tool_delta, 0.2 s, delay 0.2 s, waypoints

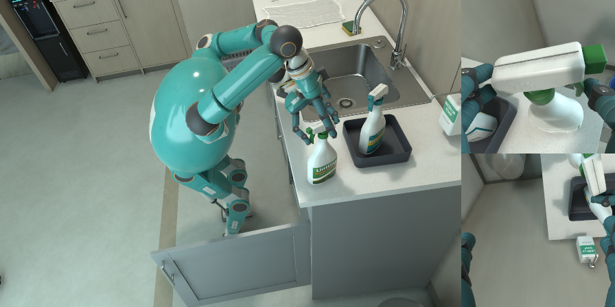R 145 637 698, 40 92 -4, 2 3 100, 126, tips 0 -75 146, 12 74 147, -12 74 147. L 148 790 795, 52 55 -66, -86 30 -42, 88, tips 0 55 146, 12 -51 147, -12 -50 147. Camera 1933, -12 73 68, 99 17 0

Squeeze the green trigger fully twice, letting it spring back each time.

R501501500 L500500500501500501519t500509500i500490500m500490500
